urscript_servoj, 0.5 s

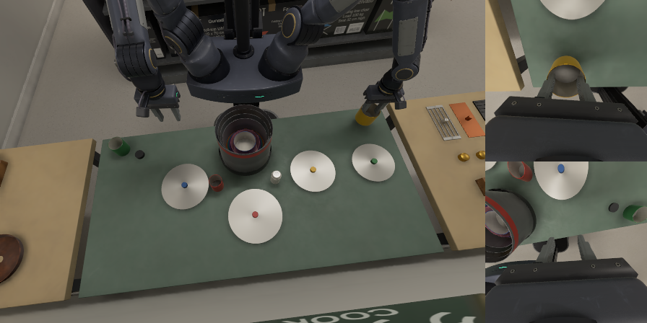R joints -54 12 -56 120 -13 54 6, 352 -239 238, 0 0 -100, 0 -100 0, 45. L joints 20 25 -43 117 13 27 -68, 246 488 87, 0 0 -100, 0 -100 0, 43. Torso joints 545. Base. Camera 773 17 831, -40 -3 -92, 1 100 -4
servoj([-0.9379, 0.2009, -0.9830, 2.0914, -0.2327, 0.9371, 0.1046]) # right
rq_move(151) # right
servoj([0.3528, 0.4287, -0.7479, 2.0447, 0.2184, 0.4750, -1.1838]) # left
rq_move(156) # left
set_torso([0.545])
set_base([0.000, 0.000, 0.0000])

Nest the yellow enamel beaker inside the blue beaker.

servoj([-0.9382, 0.1999, -0.9829, 2.0894, -0.2325, 0.9399, 0.1042]) # right
servoj([-0.3583, 0.2612, -1.0981, 2.2262, -0.0709, 0.5655, -0.6381]) # left
rq_move(149) # left
set_base([0.000, 0.000, 0.0001])
